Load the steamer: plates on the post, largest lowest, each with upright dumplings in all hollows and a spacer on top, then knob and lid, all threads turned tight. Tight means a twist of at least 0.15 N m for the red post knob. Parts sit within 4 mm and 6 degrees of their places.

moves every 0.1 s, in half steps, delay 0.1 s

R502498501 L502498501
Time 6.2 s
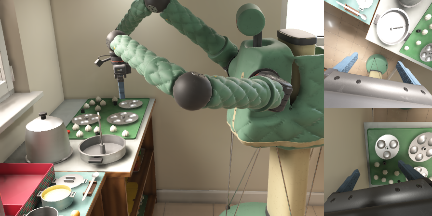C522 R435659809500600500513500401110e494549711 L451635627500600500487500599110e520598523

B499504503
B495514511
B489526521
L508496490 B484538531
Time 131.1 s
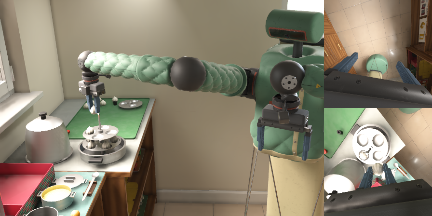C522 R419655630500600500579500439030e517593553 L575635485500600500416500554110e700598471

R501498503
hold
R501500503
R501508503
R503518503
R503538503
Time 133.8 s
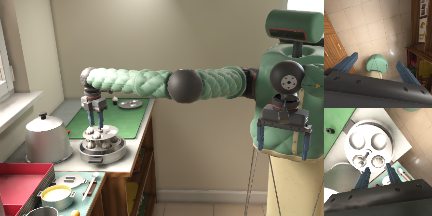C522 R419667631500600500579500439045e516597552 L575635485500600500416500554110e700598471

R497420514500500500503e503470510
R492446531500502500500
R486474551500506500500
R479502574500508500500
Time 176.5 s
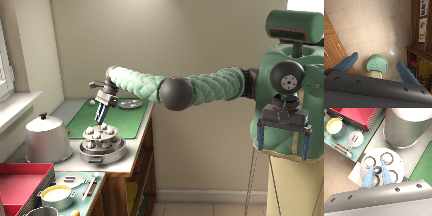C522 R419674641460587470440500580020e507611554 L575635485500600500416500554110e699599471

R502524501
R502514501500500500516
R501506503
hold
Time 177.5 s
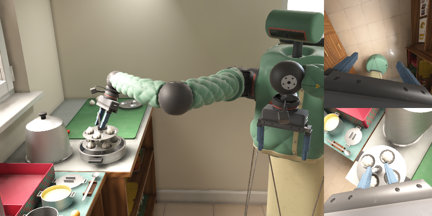C522 R421675643460587470440500580036e506612554 L575635485500600500416500554110e699598471

R532448534500500500506
R532454554500502500500
R526470571500506500500
R517494591500508500500
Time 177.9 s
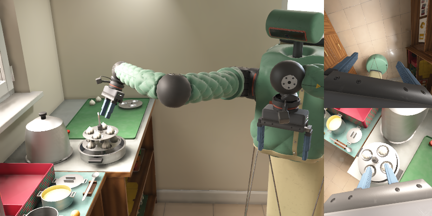C522 R427668652459587471441500581036e502606558 L575635485500600500416500554110e699598471

R512512606500510500500
R509520613500512500500
R510520616500512500500
R512520617500512500500
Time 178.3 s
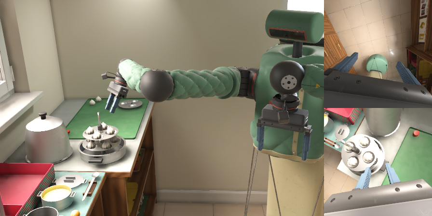C522 R429672678457587474449500586042e486606571 L575635485500600500416500554110e699599471

R512520615500512500500
R510520614500512500500
R511518612500512500500
R512518615500512500500
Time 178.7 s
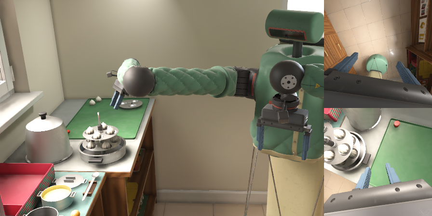C522 R431676699456587477455501590042e470608591 L575635485500600500416500554110e699599471

R511518612500512500500e444522581
R513518613502512501500
R512518610502512501500
R512518610500512500500
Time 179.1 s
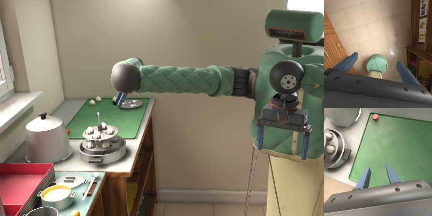C522 R432681722454587481463500593042e458611611 L575635485500600500416500554110e700599471

R514518616500512500500
R512518617502510501500
R511518612502510501500e470524591
R513518613500512500500e474524593
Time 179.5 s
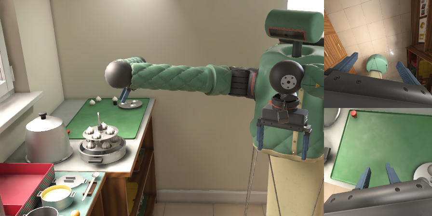C522 R434686746453587485470500595042e450614633 L575635485500600500416500554110e700599471

R512518615500514500500e478520597
R511518612501512503500e483518590
R512518610501512503500e488520590
R514518611500512500500e491522593
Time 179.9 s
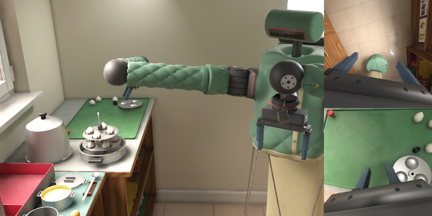C522 R436690771451587489479500598042e446618656 L575635485500600500416500554110e700599471

R510516603500510500500
R509514590502508501500
R509512575502508501500
R508506551502506501500
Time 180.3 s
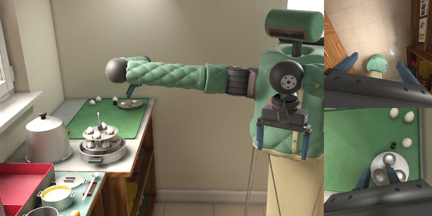C522 R438694790451587492485500599042e445621674 L575635485500600500416500554110e700599471

R506502533
R503500519500502500500
R503498510
hold
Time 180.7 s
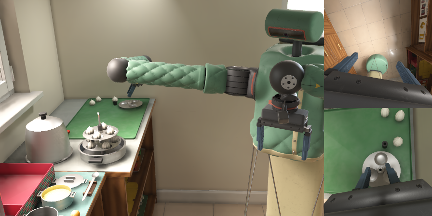C522 R438695794451587493487500599042e445622678 L575635485500600500416500554110e700599471

hold
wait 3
R503496499
hold
R504496500
